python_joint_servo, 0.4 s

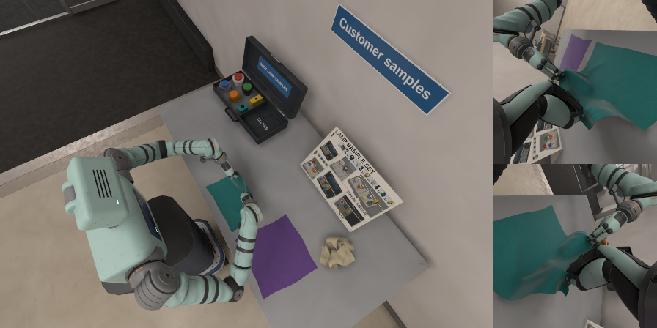R joints 35 30 -26 109 84 -91 -21, 469 -80 121, 36 0 -93, 1 100 0, 0, tips 14 37 103, 18 47 105, 3 44 104. L joints 35 29 -26 108 83 -92 -22, 471 77 122, 37 0 -93, 0 100 1, 0, tips 13 -35 102, 17 -45 104, 4 -45 103. Torso joints 296. Base. Camera 299 -368 1207, 21 38 -90, 86 -51 -2
right.servo_j([0.612, 0.519, -0.461, 1.894, 1.458, -1.588, -0.369])
right.gripper.move(0.000)
right.move_thumb(0.014, 0.037, 0.103)
right.move_index(0.018, 0.047, 0.105)
right.move_middle(0.003, 0.044, 0.104)
left.servo_j([0.614, 0.501, -0.456, 1.889, 1.451, -1.605, -0.377])
left.gripper.move(0.000)
left.move_thumb(0.013, -0.035, 0.102)
left.move_index(0.017, -0.045, 0.104)
left.move_middle(0.004, -0.045, 0.103)
torso.move(0.296)
base.move(0.000, 0.000, 0.000)

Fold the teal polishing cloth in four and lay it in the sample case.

right.servo_j([0.459, 0.514, -0.462, 2.086, 1.288, -1.543, -0.395])
right.move_thumb(0.014, 0.047, 0.098)
right.move_index(0.017, 0.037, 0.101)
right.move_middle(0.003, 0.042, 0.103)
left.servo_j([0.459, 0.494, -0.457, 2.080, 1.281, -1.558, -0.402])
left.move_thumb(0.014, -0.044, 0.099)
left.move_index(0.017, -0.039, 0.101)
left.move_middle(0.004, -0.043, 0.103)
